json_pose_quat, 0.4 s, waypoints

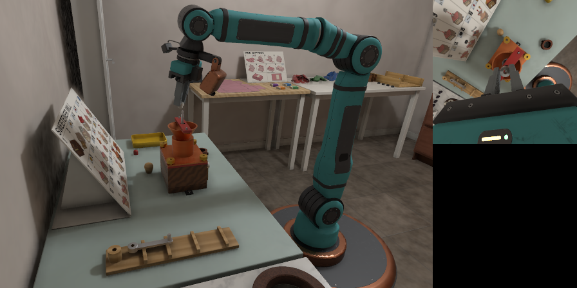R 608 -157 271, 13 -16 -98, -78 -63 0, 20. Base. Camera 957 650 506, -47 -79 -39, -87 50 4
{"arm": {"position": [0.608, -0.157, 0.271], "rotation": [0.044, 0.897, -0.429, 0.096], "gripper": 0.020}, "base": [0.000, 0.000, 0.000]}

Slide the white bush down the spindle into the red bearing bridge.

{"arm": {"position": [0.603, -0.150, 0.269], "gripper": 0.011}}
